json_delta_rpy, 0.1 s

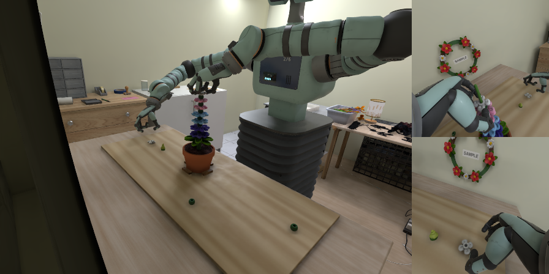R 554 -250 873, 2 50 -87, 100 -4 0, 27, tips 13 12 91, 13 66 91, 5 37 62. L 507 30 1076, -7 -50 -86, -99 14 0, 17, tips 14 -19 91, 14 -58 92, 5 -38 53. Camera 901 557 1207, -58 -72 -37, -79 61 5

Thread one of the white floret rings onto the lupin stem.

{"left": {"position": {"x": 1.3, "y": 8.0, "z": 0.9}, "grip": 0.25}}
